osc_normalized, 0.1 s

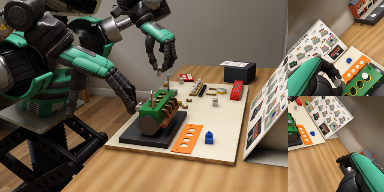R 458 -398 1028, 0 1 -100, 87 50 1, 96, tips 15 -12 123, 21 106 124, 4 106 125, -13 107 122, -28 104 102. L 461 -23 1015, -1 1 -100, -98 18 1, 13, tips 15 -31 124, 24 -60 125, 6 -59 125, -10 -43 56, -22 -42 51. Base. Camera 759 -907 1256, -35 87 -34, 93 36 -6

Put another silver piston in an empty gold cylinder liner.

[0.000, 0.000, 0.000, 0.000, 0.000, 0.000, -1.00, 0.000, 0.000, 0.000, 0.000, 0.000, 0.000, 0.000, 0.000, 0.000, 0.000, 0.000, 0.000, 0.000, 0.000, 0.000, -0.011, -0.050, -0.106, 0.000, 0.000, 0.000, 1.00, 0.000, 0.000, 0.000, 0.000, 0.000, 0.000, 0.000, 0.000, 0.000, 0.000, 0.000, 0.000, 0.000, 0.000, 0.000, 0.000, 0.000, 0.000]
